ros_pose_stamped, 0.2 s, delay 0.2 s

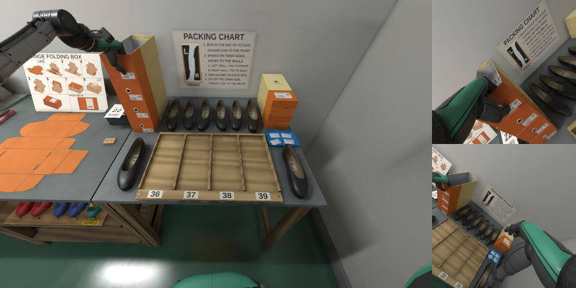R 479 -132 614, 0 0 -100, 100 0 0, 96, tips 15 -12 123, 21 106 124, 4 106 125, -13 107 122, -28 104 102. L 760 281 304, 26 -3 -97, -93 27 -26, 0, tips 15 -39 124, 21 -53 126, 4 -53 124, -13 -50 122, -28 -51 110. Base. Head -5 41. Camera 120 -7 541, 70 -6 -71, -8 -100 1
right_pose: {position: {x: 0.4787, y: -0.1320, z: 0.6135}, orientation: {x: -0.707, y: -0.707, z: 0.000, w: 0.001}}
right_gripper: {position: 0.0960}
right_thumb: {thumb_x: 0.0149, thumb_y: -0.0120, thumb_z: 0.1231}
right_index: {index_x: 0.0211, index_y: 0.1057, index_z: 0.1242}
right_middle: {middle_x: 0.0039, middle_y: 0.1063, middle_z: 0.1253}
right_ring: {ring_x: -0.0126, ring_y: 0.1067, ring_z: 0.1216}
right_little: {little_x: -0.0282, little_y: 0.1044, little_z: 0.1022}
left_pose: {position: {x: 0.7604, y: 0.2813, z: 0.3045}, orientation: {x: -0.596, y: 0.792, z: -0.089, w: 0.097}}
left_gripper: {position: 0.0000}
left_thumb: {thumb_x: 0.0154, thumb_y: -0.0389, thumb_z: 0.1237}
left_index: {index_x: 0.0207, index_y: -0.0533, index_z: 0.1255}
left_middle: {middle_x: 0.0042, middle_y: -0.0529, middle_z: 0.1241}
left_ring: {ring_x: -0.0125, ring_y: -0.0498, ring_z: 0.1220}
left_little: {little_x: -0.0277, little_y: -0.0512, little_z: 0.1095}
base: {forward: 0.0000, left: 0.0000, turn_left: 0.000}
head: {pan: -0.080, tilt: 0.711}

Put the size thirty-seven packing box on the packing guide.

right_pose: {position: {x: 0.4788, y: -0.1318, z: 0.6137}, orientation: {x: -0.707, y: -0.707, z: 0.001, w: 0.001}}
left_pose: {position: {x: 0.7609, y: 0.2816, z: 0.3083}, orientation: {x: -0.592, y: 0.795, z: -0.089, w: 0.096}}
left_thumb: {thumb_x: 0.0174, thumb_y: -0.0575, thumb_z: 0.1164}
left_index: {index_x: 0.0197, index_y: -0.0403, index_z: 0.1206}
left_middle: {middle_x: 0.0042, middle_y: -0.0499, middle_z: 0.1230}
left_ring: {ring_x: -0.0116, ring_y: -0.0459, ring_z: 0.1201}
left_little: {little_x: -0.0275, little_y: -0.0506, little_z: 0.1094}
base: {forward: 0.0001, left: 0.0000, turn_left: 0.000}
